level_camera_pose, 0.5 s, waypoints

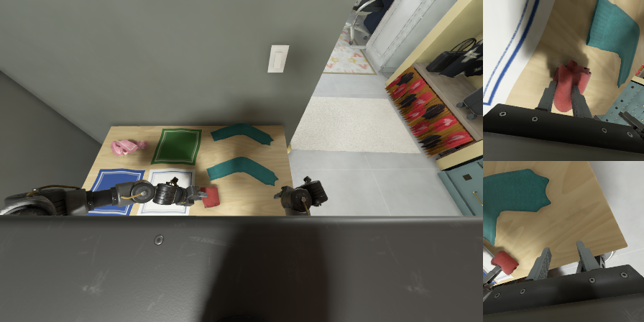R 187 749 195, -32 94 13, 87 35 -34, 50. L -195 790 219, 50 85 18, 80 -53 28, 30. Base. Head 0 62. Camera 1611, 0 88 47, 100 0 0
R547687299468594513587535466050 L451697305550585518580447528030 B500500500 E500500

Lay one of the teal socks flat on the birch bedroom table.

L448694304527596509590472533039
